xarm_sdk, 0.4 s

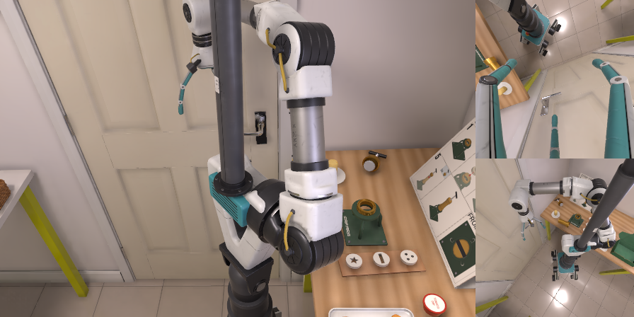R 143 330 336, 0 0 -100, -2 100 0, 175, tips 0 -95 200, 82 47 200, -82 47 200. Base. Camera -338 -556 985, 40 65 -65, 81 -58 -7
arm.set_servo_cartesian([143.3, 329.7, 336.1, -179.9, -0.3, -178.9])
arm.set_gripper_position(850)
arm.move_thumb(0.0, -94.6, 199.7)
arm.move_index(81.7, 47.1, 199.7)
arm.move_middle(-81.7, 47.1, 199.7)
base.move(0.0, 0.0, 0.0)

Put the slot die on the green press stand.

arm.set_servo_cartesian([170.2, 247.9, 299.3, -180.0, -0.4, -165.3])
arm.set_gripper_position(683)
arm.move_thumb(0.0, -74.7, 199.8)
arm.move_index(65.2, 37.8, 199.9)
arm.move_middle(-65.2, 37.8, 199.9)
base.move(-0.1, 0.1, 0.0)
